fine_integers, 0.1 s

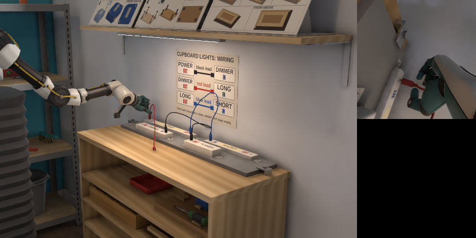R 740 -224 70, 78 -34 -53, 40 92 0, 11, tips 18 29 106, 17 65 108, 7 44 72, -10 40 62, -22 40 56. Base. Camera -561 -1989 568, 63 74 -24, 77 -64 0
73959,-22409,6978,4353,20936,-2468,1083,1754,2870,10623,1745,6514,10772,657,4390,7193,-977,4031,6176,-2192,3972,5632,0,0,0

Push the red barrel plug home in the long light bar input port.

73956,-22435,6958,4356,20925,-2476,1064,1759,2920,10619,1733,6489,10771,657,4351,7416,-977,3984,6440,-2106,3902,5933,-3,2,-2
